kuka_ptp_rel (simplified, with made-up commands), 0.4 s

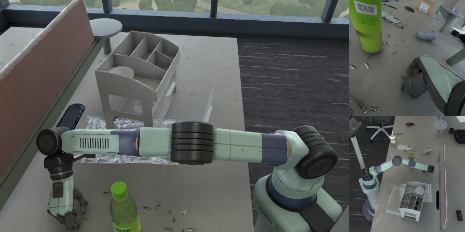R joints -78 70 -42 39 76 99 -90, 176 647 4, -18 -24 -96, -85 53 2, 7, tips 18 31 106, 18 63 108, 6 43 74, -10 40 66, -22 39 60. Camera -328 595 776, 68 -32 -66, -43 -90 0

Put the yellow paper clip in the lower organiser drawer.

PTP_REL {A1 -0.57, A2 0.33, A3 -1.34, A4 0.66, A5 1.18, A6 0.15, A7 -0.59}
